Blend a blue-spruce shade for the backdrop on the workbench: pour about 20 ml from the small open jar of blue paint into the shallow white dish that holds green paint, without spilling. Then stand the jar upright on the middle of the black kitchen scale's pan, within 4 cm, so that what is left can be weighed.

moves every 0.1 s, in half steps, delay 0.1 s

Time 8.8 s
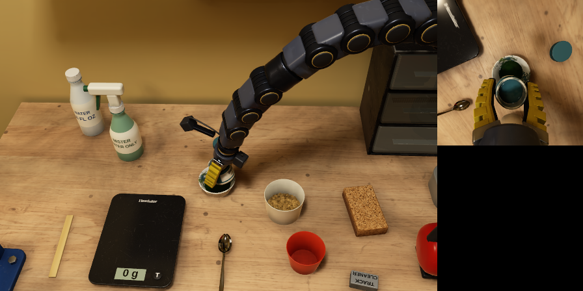C546 R489688411476596516556500583047e533604399

hold
hold
hold
hold
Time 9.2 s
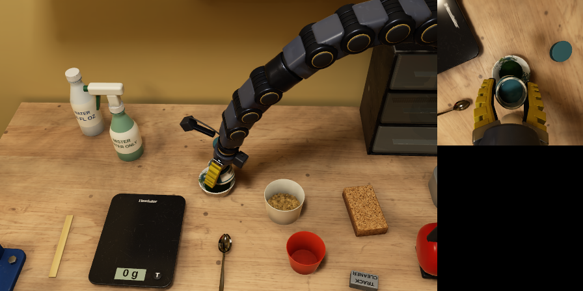C546 R489688411476596516556500583047e533604399

hold
hold
hold
hold
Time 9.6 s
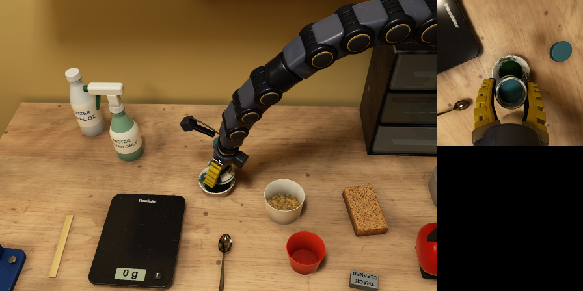C546 R489688411476596516556500583047e533604399

hold
hold
hold
hold
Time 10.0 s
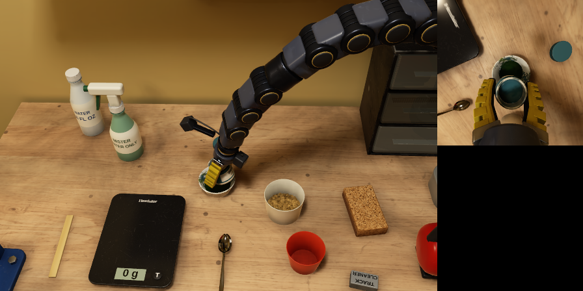C546 R489688411476596516556500583047e533604399

hold
hold
hold
hold
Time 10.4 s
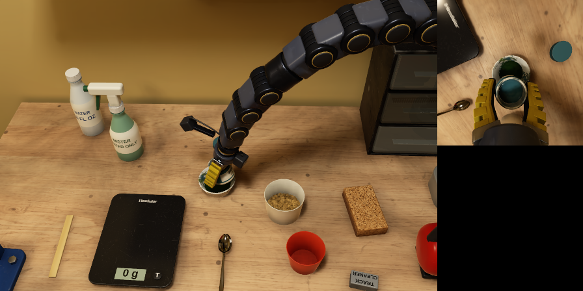C546 R489688411476596516556500583047e533604399

hold
hold
hold
hold
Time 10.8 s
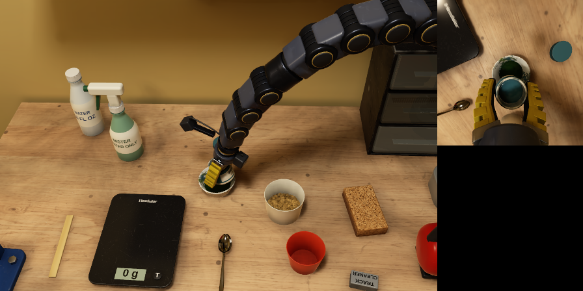C546 R489688411476596516556500583047e533604399

hold
hold
R500500500499504497500
R501500498497508497500
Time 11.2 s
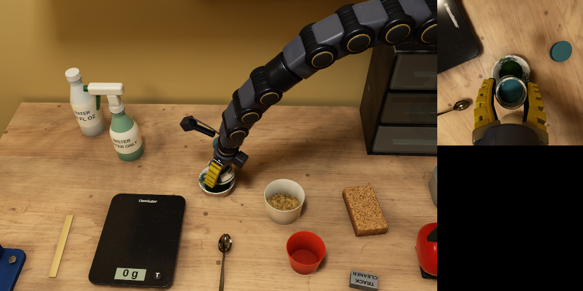C546 R489688411476596516556500583047e533604399

R500498496494516493500
R501498494491522490500
R503500493489528486500
R503500493487530485500
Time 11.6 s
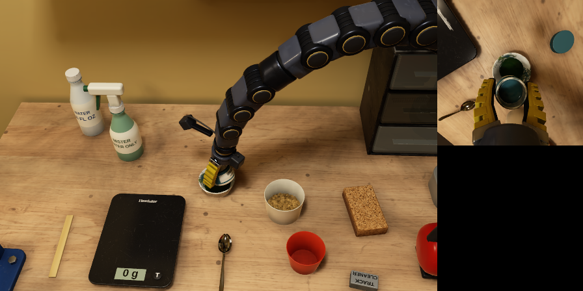C546 R489688410484598514567500574047e531604400

R501500492485530485500
R503500493483528484500
R499498493480526487500
R497498497480522487500
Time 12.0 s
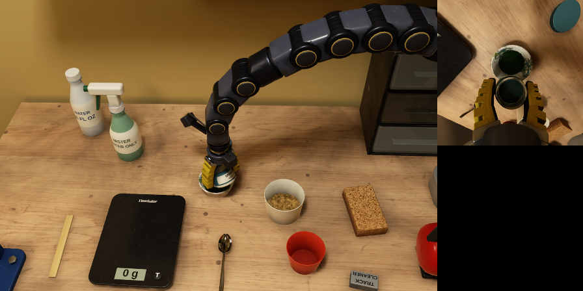C546 R489687408497600504582500558047e528607404

R494498498480518487500
R499500497480514487500
R499498497479508489500
R499500497476504490500
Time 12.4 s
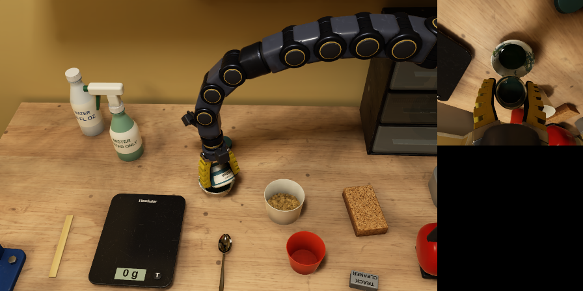C546 R489687407507599488588500547047e526611410

R498500499476502490500
R500500500479502489500
R497500501479502489500
R500502500479500489500
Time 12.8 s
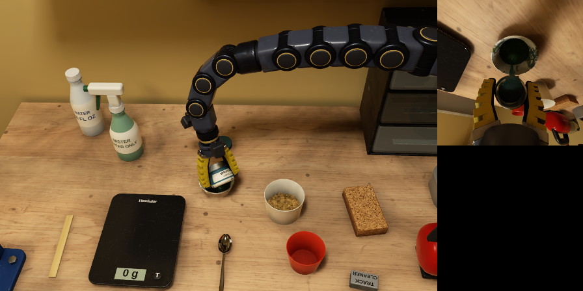C546 R489687407515595471589500546047e524617416

R500500500482500492500
R502502501487500494500
hold
hold
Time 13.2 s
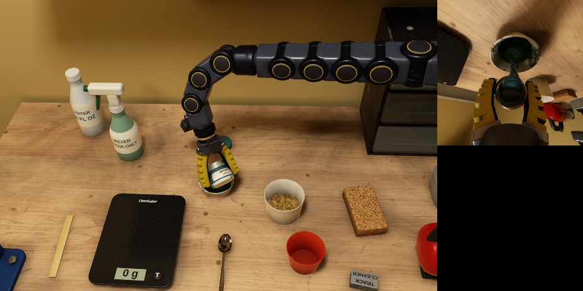C546 R488687407520590460589500546047e523627421

hold
hold
hold
hold
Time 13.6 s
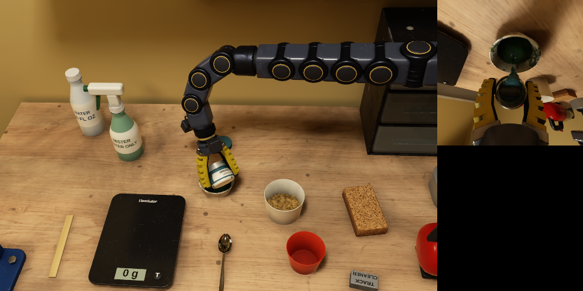C546 R488688407520590460589500546047e523627422

hold
hold
hold
hold
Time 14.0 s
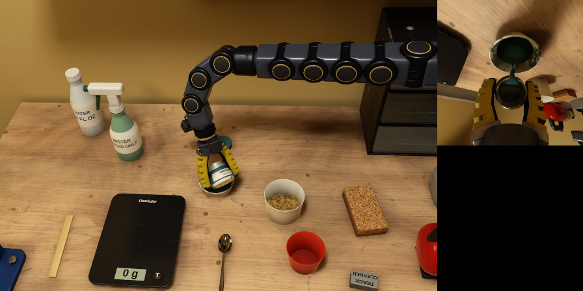C546 R488688407520590461589500546047e523627422

hold
hold
hold
hold
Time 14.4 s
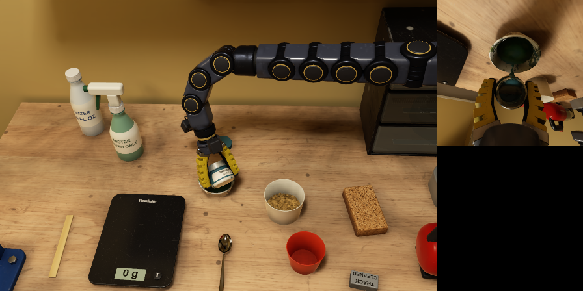C546 R488688407520590461589500546047e523627422

hold
hold
R500500500504500502500
R500498500511498505500
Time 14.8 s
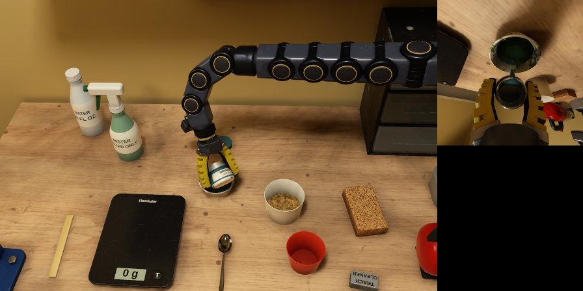C546 R488688408520590461589500546047e523627422

R503498499520496509500
R500496500529494515500
R502498501533490519500
R500496504534488521500
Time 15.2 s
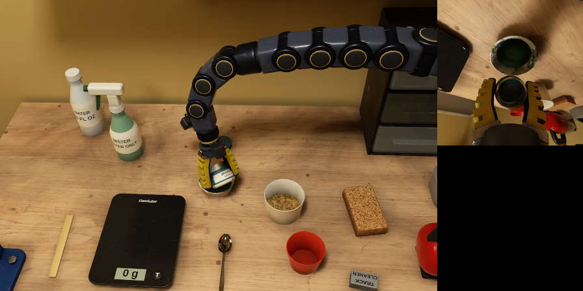C546 R489687407513596477587500549047e524618416

R502498505534486521500
R502498505534484521500
R503498503533480523500
R504500506532478523500
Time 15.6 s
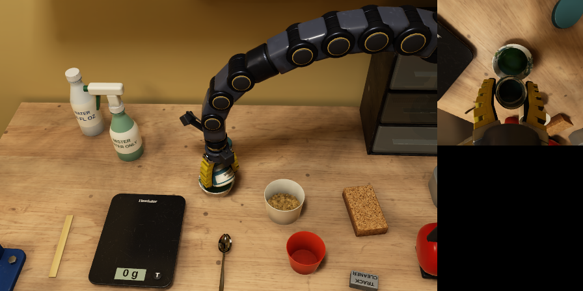C546 R489687408497600503581500559047e527608406

R501500507529478524500
R498502506526478525500
R494502504525476524500
R487500499524474526500
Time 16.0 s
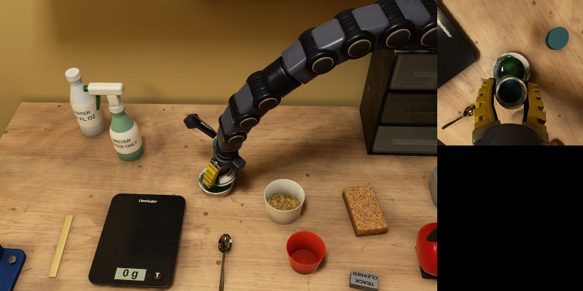C546 R489687409477595522570500572047e532604397

R467500486519470526500
R450502474515468520500
R436502461509468515500
R427500453505466513500e488542512
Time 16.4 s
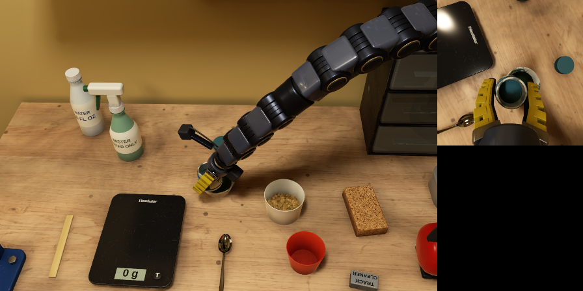C546 R481688405456586527552500586047e536608391

R424502449504468511500
R423504447501470507500
R421508450499472506500
R422510453499476506500
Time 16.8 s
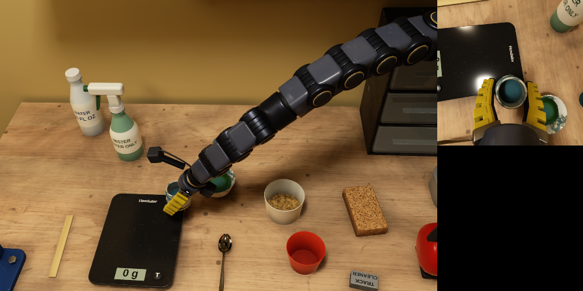C546 R464688394445582517530500595047e532619394

R432516460502482505500e468572488
R445522467501486503500e474566475
R463524475501492503500e481560474
R478518486e492546479
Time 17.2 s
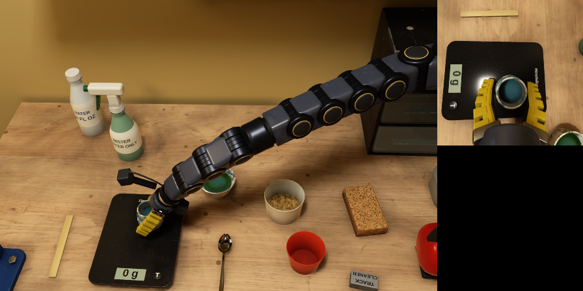C546 R450692385441580511518500598047e525634392

R489512495e497526488
Re497510497
hold
hold
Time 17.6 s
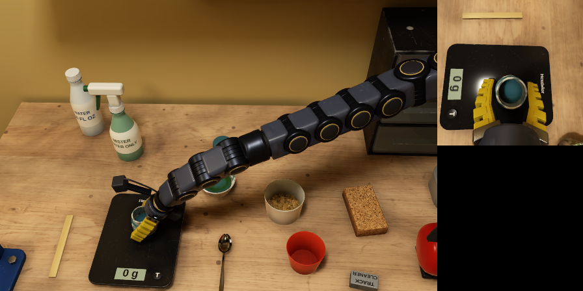C546 R448694384440580511518500598047e524641389

hold
hold
hold
hold
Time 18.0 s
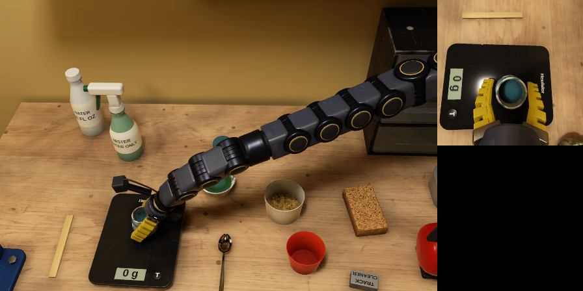C546 R448694384440580511518500598047e524641389

hold
hold
R501504498
R500510500
